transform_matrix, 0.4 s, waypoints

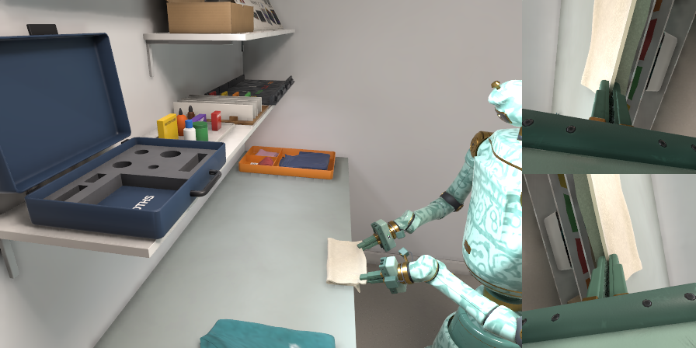R 486 -75 817, 82 38 -42, 45 -1 89, 4. L 485 122 821, 87 -21 -46, -47 0 -88, 3. Base. Camera 614 1161 1606, 19 -90 -38, -98 -21 0
right matrix: -0.338 0.453 0.825 0.486 0.923 -0.009 0.384 -0.075 0.181 0.892 -0.415 0.817; gripper: 0.004
left matrix: -0.183 -0.466 0.866 0.485 -0.978 -0.001 -0.207 0.122 0.097 -0.885 -0.456 0.821; gripper: 0.003
base: 0.000 0.000 0.000

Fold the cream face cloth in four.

right matrix: -0.337 0.452 0.826 0.486 0.924 -0.009 0.382 -0.075 0.180 0.892 -0.415 0.816; gripper: 0.017
left matrix: -0.183 -0.467 0.865 0.484 -0.979 0.006 -0.204 0.121 0.089 -0.884 -0.458 0.822; gripper: 0.017
